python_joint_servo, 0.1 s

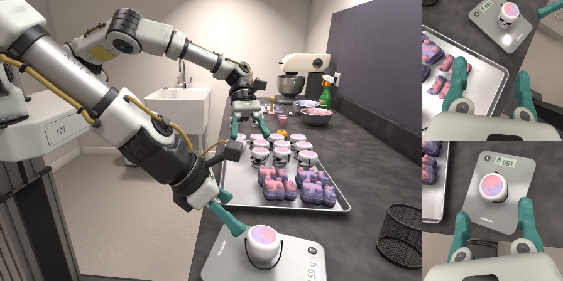R joints 54 56 44 106 -124 5 -108, 566 -266 142, 64 17 -75, 26 -96 0, 72. L joints -37 70 -54 71 -77 -76 -111, 609 -18 195, 18 -68 -71, -97 -26 0, 72. Torso joints 823. Camera 571 -617 412, -10 93 -37, 99 10 -1
right.servo_j([0.946, 0.971, 0.762, 1.850, -2.161, 0.084, -1.881])
right.gripper.move(0.072)
left.servo_j([-0.648, 1.225, -0.941, 1.236, -1.341, -1.332, -1.930])
left.gripper.move(0.072)
torso.move(0.823)

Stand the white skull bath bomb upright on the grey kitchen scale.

finish()
